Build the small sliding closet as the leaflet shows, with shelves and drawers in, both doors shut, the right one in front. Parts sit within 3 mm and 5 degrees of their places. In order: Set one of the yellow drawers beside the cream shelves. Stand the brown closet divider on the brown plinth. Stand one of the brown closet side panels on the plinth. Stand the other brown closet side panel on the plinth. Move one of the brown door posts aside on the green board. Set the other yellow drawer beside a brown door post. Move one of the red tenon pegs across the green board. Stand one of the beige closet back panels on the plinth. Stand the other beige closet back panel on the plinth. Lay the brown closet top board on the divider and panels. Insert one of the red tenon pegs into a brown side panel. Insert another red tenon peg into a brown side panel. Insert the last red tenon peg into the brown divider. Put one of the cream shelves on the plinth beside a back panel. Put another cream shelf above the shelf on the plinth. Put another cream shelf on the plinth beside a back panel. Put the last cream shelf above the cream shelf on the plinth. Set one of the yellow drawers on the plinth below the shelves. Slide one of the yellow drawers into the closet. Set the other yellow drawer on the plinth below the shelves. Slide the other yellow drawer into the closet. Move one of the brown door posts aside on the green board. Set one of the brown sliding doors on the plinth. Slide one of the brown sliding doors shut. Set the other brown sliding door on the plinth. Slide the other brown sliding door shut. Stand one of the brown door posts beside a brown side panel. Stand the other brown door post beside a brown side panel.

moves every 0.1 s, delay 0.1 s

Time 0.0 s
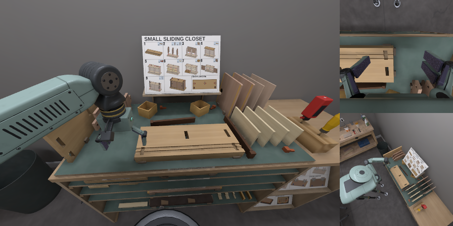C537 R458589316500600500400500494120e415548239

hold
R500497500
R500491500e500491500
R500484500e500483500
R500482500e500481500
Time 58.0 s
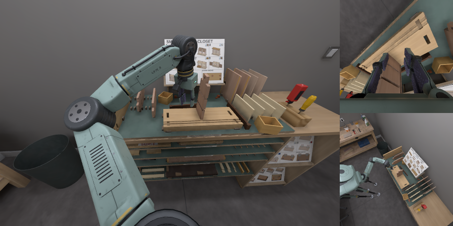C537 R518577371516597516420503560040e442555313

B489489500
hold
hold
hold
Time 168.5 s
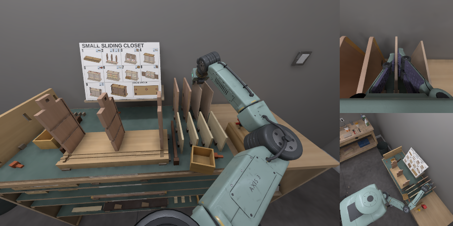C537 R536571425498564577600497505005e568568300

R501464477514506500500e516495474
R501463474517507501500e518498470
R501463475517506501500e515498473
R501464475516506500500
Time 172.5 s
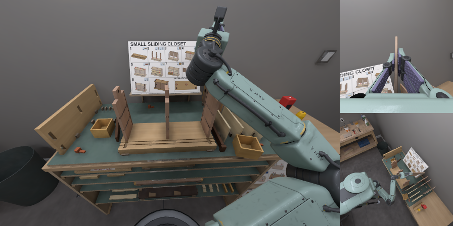C537 R539504378534468588594514469005e582569277

B494525500
B495521500
B496516500
B497511501
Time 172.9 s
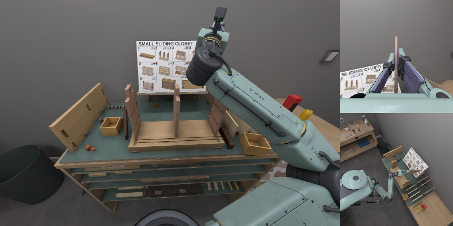C537 R539504378534468588594514469005e580569277

hold
hold
hold
hold
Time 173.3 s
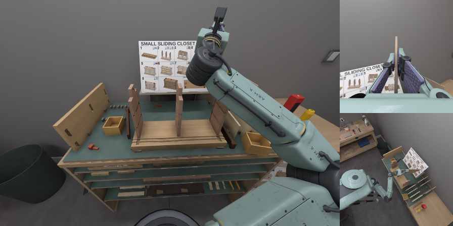C537 R539504378534468588594514469005e580569277

hold
R495497499502499499500
R488494498505497498500
R477490497509494497500
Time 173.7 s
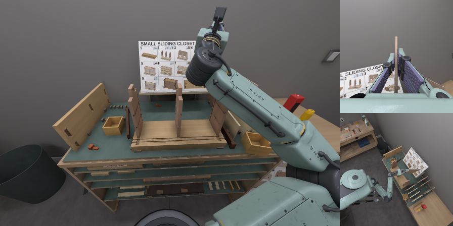C537 R536503378532465588595514471005e580569278

R469487496513492495500
R464484495515491494500
R462483494516490494500
R461483493516489494500
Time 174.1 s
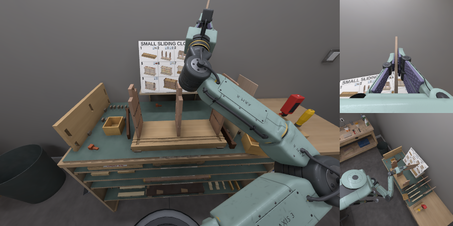C537 R522496376518446582598511486005e578574284

R461483494516490493500
R461483494516490493500
R461483493516490494500
R461484493516490494500
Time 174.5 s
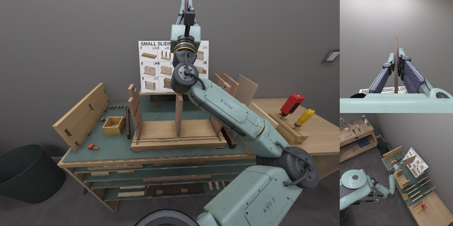C537 R503488372499425566600502504005e573580294

R461484494516489494500
R464487495514489493500
R467490495511489492500
R472494496508490490500
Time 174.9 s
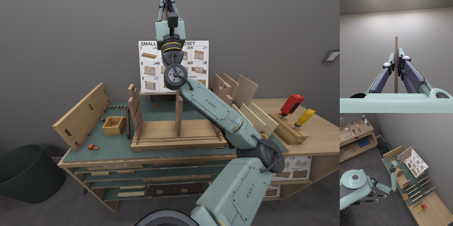C537 R490484371483416552598492518005e566586304

R476498498505490489500
R480503500501489488500
R482507501498489486500
R485510501496490485500
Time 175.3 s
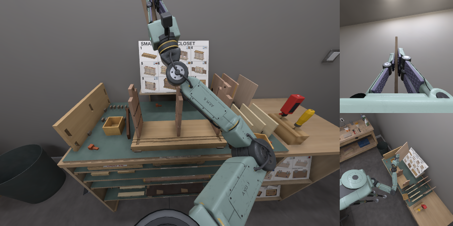C537 R481485370461420545591474532005e566588304

R486511501495490484500
R487511502494489484500
R487511502495489484500
R487512502495490485500
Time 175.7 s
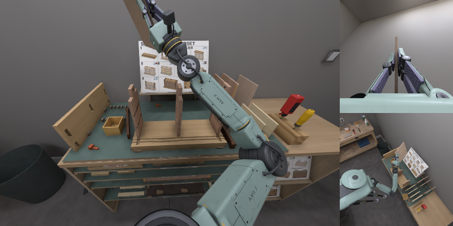C537 R475490371437435543576458549005e569585301

R486513502495490485500
R486512502495490485500
R487511502495489484500
R487511502495490484500
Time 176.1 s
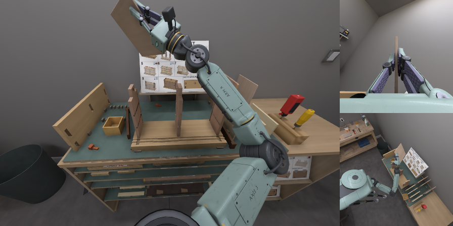C537 R468496372416458535554446565005e568582302

R487512501495490485500
R488511501494491485500
R491510502492492485500
R494508502491494485500
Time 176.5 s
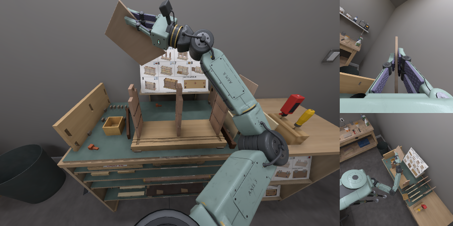C537 R464500373405481526532444576005e566573304

R497507502491495485500
R499506502489496485500
R501506502488497486500
R503505502488499486500
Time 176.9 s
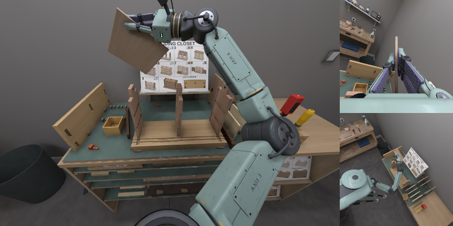C537 R464503373403503522518451585005e563559303

R503504502488499485500
R503504502488499485500
R503505502488498485500
R504505502488499485500e476479511
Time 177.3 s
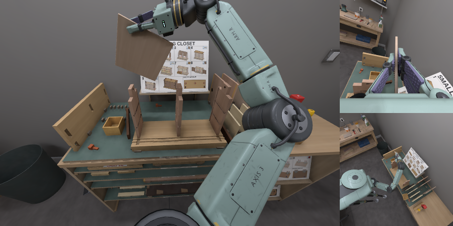C537 R465505374406531516505466594005e556546302

R504504501487499485500e471485518
R503504502487499485500e467487520
R503504502488498485500e463487519
R503505502488498485500e460484517
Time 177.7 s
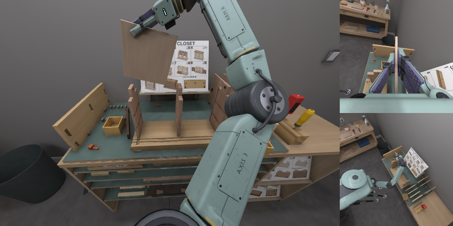C537 R467507375414550508498482598005e542539310

R503505502488499486500e459481512
R502506502490499487500
R502506501492499489500
R501506500495499494500
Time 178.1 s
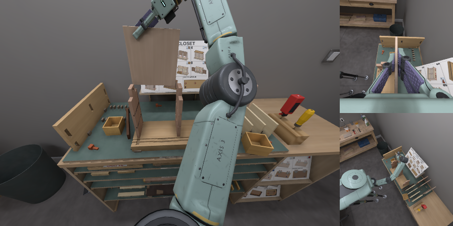C537 R468509375425566496494499600005e527532314

R500506500498500498500
hold
R500501500
hold
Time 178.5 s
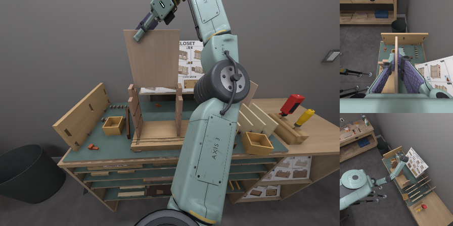C537 R468511375426567496494500600005e526533314

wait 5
R500501500
R500503500
R501505500
R501506500
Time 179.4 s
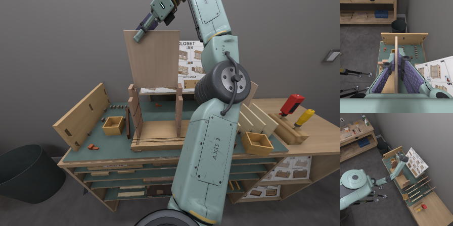C537 R468511375426567496495500600005e528534314

R500506500
R500505500
R500504500
R500504500
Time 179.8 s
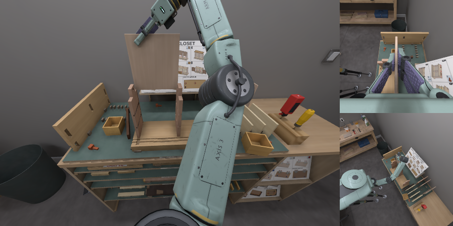C537 R468514376426567496495500600005e530535314

R500503500
hold
hold
hold
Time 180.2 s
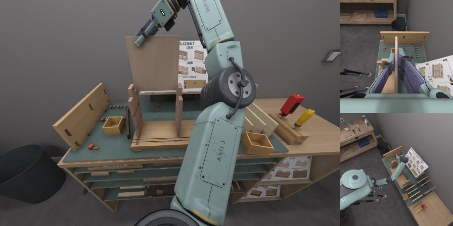C537 R468515376426567496495500600005e531536314

R500502500
R500507500
R501515500
R501523500
R501530500
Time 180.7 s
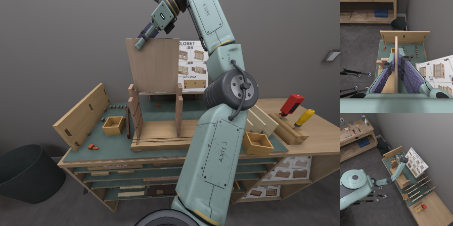C537 R468519376426567496495500600005e537540314

R500534500
R500536500
R501537500
R501536500
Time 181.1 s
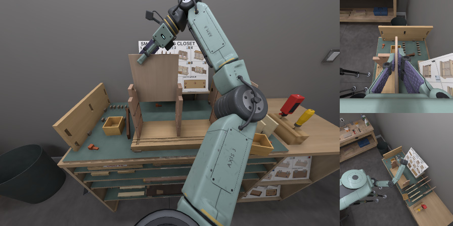C537 R468534376426567496495500600005e546550314

R501536500
R500535500
R501536500
R501536500
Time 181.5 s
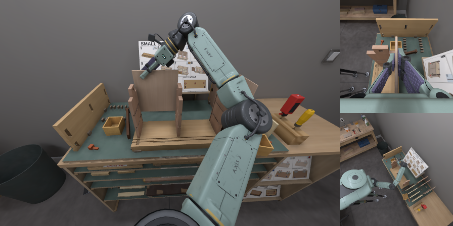C537 R469551376426567496495500600005e553560313

R501535500
R500529500
R500524500
R500517499
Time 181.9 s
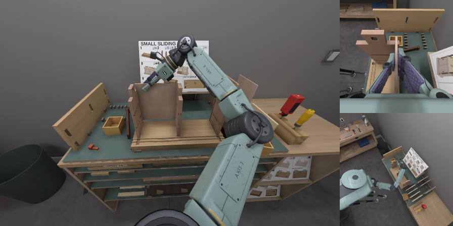C537 R468563376425567496495500600005e557569312

R501511500
R501507500
R500504500
hold
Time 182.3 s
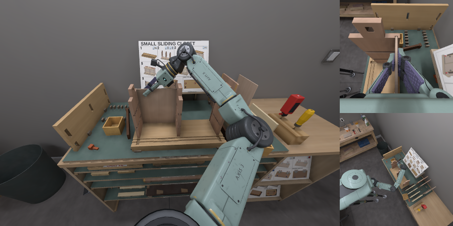C537 R469568376426567496495500600005e558571312

R500501500
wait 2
R500501500501501500516
hold
R500500500500500500500
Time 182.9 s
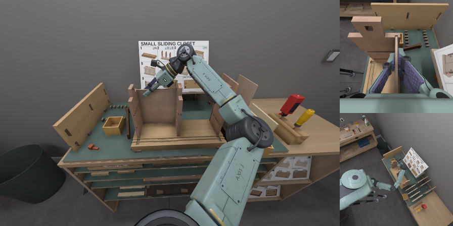C537 R469568376425567497495499600014e558571311

R500500500
hold
hold
hold
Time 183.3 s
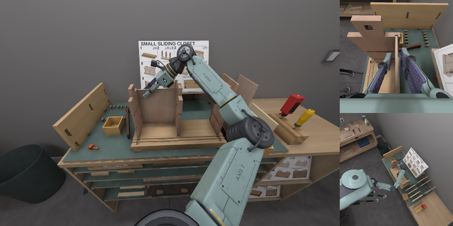C537 R469568376426567497495499600022e558571312

hold
R501495500
R503489500
R506479500
R510471501500500500508
R513465504501503500500
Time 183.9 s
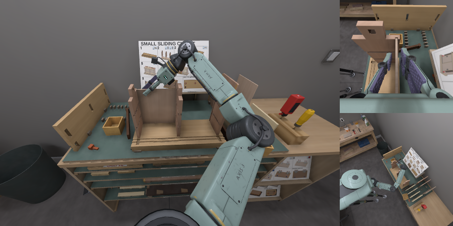C537 R471562376425567497495499600022e557567312

R516462508503506501500
R519463513505509502500
R520467516505511503500
R516476514504509503500
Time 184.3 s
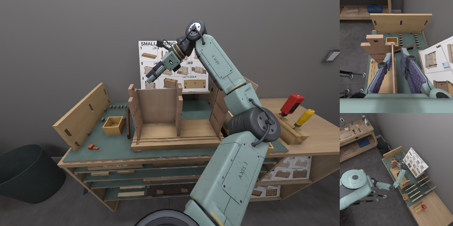C537 R478547380424565507505495600024e557559309

R510485510503507502500
R504493505
R501498501501501500500
R500500500
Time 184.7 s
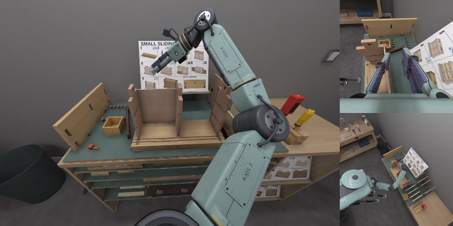C537 R481541383424563515513491599030e557557308

hold
B500499500
B502496500
B505489500
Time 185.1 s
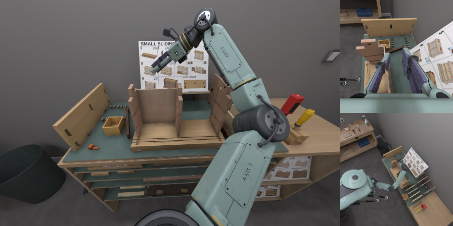C537 R481541383424563516513491599030e557557308

B508481500
B511473500
B513467500
B515463500
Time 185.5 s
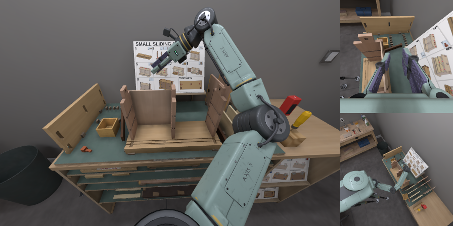C537 R481541383424563516513491599030e555557307

B516461500
B516461500
B516462500
B514466500
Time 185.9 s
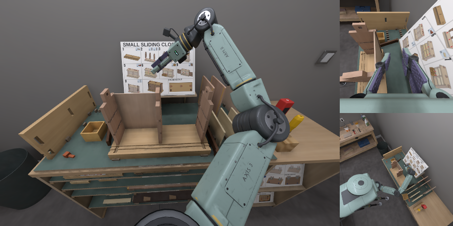C537 R481541383424563516513491599030e557557308

B512470500
B509478500
B506485500
hold
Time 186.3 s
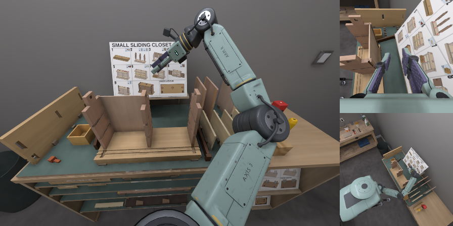C537 R481541383424563516513491599030e557557308

hold
hold
hold
hold
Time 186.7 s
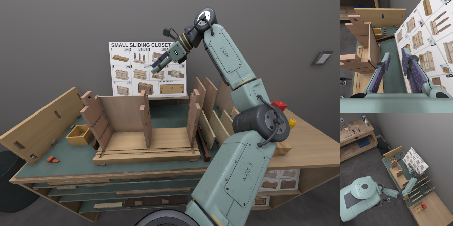C537 R481541383424563516513491599030e557557308

hold
hold
R508500502500503500500
R519499504500506501500
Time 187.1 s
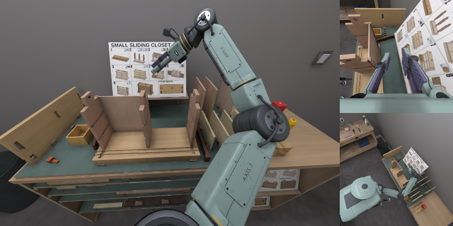C537 R484541384424563518516491598030e558557307

R533498505501510502500
R544498506501514503500
R552498504501516504500
R555498502501517505500
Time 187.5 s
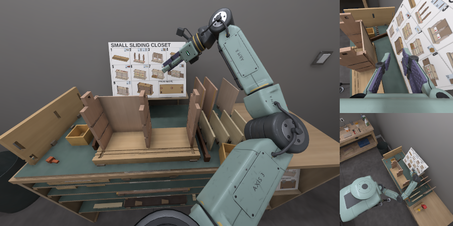C537 R502540386427559534535491593030e566559299

R554499501502517504500
R554500502502518504500
R552504505501518503500
R551508510499518502500
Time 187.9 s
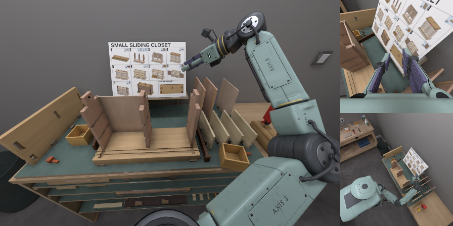C537 R525541387435554553559492581030e575563286

R547513515498518500500
R546515519497518500500
R545517521497518499500
R546519522497519499500
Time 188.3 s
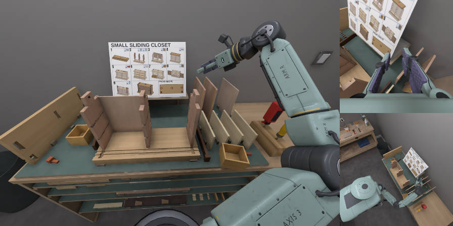C537 R542546394448557564575495565030e577563281

R545519522496519499500
R545518521496518499500
R545518521497518499500
R544518522497519499500
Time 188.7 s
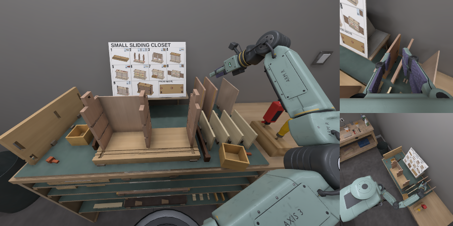C537 R564555405470561573591497540030e577562281

R544519522496519499500
R544518522496519499500
R543517521497518499500
R540516520497517499500
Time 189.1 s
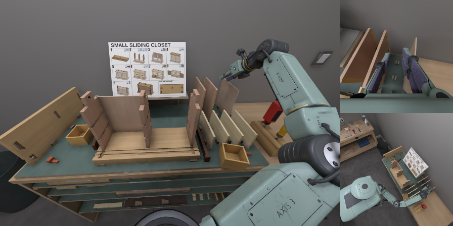C537 R580562413487565575598498518030e574560286

R529512514498513499500
R518507509499509499500
R508503504
hold
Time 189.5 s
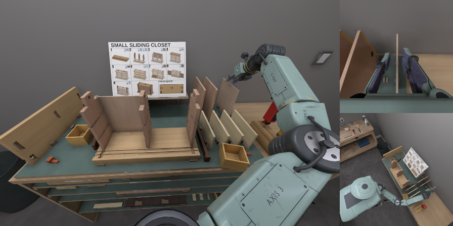C537 R589566417498567574600498505030e572559290

hold
hold
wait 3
R500503504
R499507508
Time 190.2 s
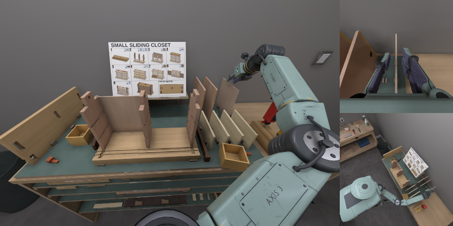C537 R589567418498567575600497505030e572559290

R499513515
R499517520499500499500
R499519521
R499517519
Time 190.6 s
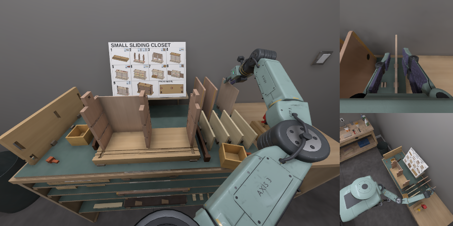C537 R589573425498567574600497506030e568562297

R500513514
R499509511
R500506507
R500504505
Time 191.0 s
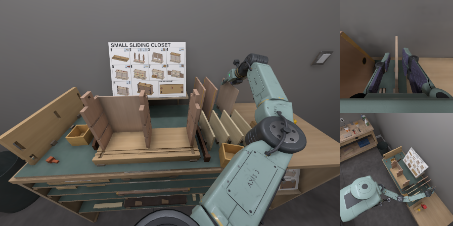C537 R589577430498567574600497505030e565564302

R501502502
hold
hold
R500500500500500500470
hold
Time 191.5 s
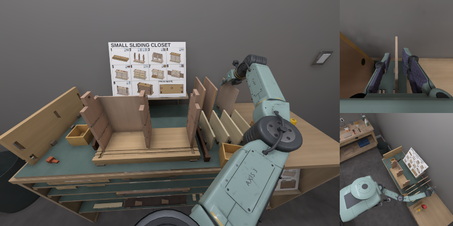C537 R589578430498567574600497505028e564564303

hold
hold
hold
hold
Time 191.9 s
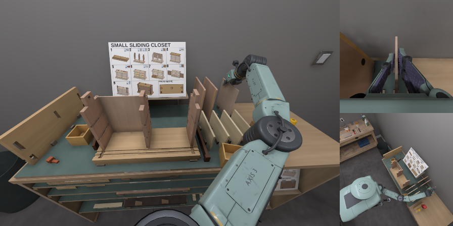C537 R589578430498567574600497505006e564564303

hold
hold
hold
hold
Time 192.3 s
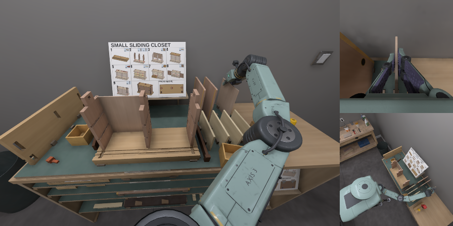C537 R589578430498567574600497505005e564564303

R500493500
R500484499501499500500
R499471494503497499500
R499461486506496498500
R499453477510492497500
